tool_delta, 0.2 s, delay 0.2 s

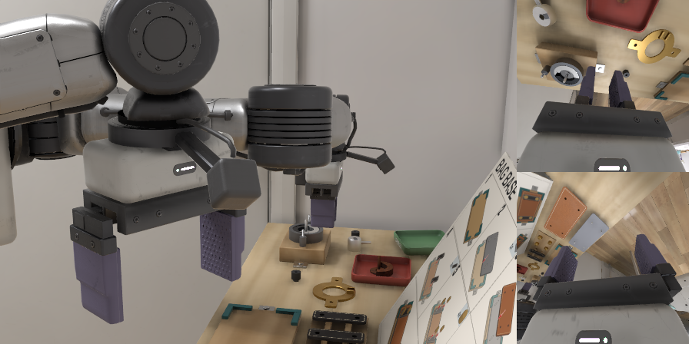R -68 205 481, 0 100 0, -73 0 -68, 94. L 111 381 1153, 0 100 0, -20 0 -98, 26. Base. Camera 473, 0 25 97, 100 0 0

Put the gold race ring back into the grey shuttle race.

L546584525500500500500 B500500500
